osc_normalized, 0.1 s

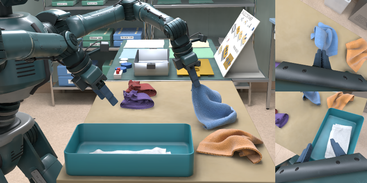R 359 3 177, 34 46 -82, 82 -57 2, 61. L 524 349 137, 29 22 -93, 59 -80 0, 4. Base. Camera 912 -1008 576, -39 86 -32, 91 40 -3

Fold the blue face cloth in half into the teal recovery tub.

[0.000, 0.000, 0.000, 0.000, 0.000, 0.000, -0.11, -0.036, -0.011, 0.076, -0.006, 0.018, -0.027, 0.99, 0.000, 0.000, 0.000]
